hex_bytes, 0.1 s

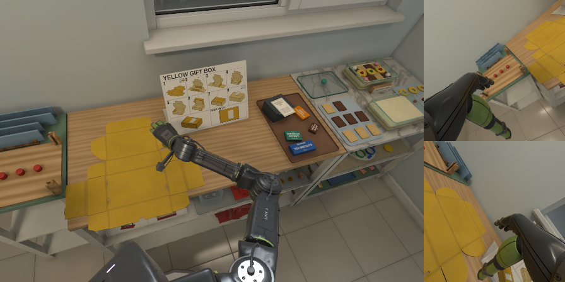R -145 837 589, -12 89 45, -71 -39 58, 96, tips 15 -12 123, 21 106 124, 4 106 125, -13 107 122, -28 104 102. L -601 643 141, 0 100 0, 32 0 -95, 96, tips 15 12 123, 21 -106 124, 4 -106 125, -13 -107 122, -28 -104 102. Base. Camera 980, 6 82 58, 100 -7 0

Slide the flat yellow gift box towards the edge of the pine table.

7A272683A91086C8FF000800800800800800800800800800800800800800800800800800800800800800000800800800800800800800800800800800800800800800800800800
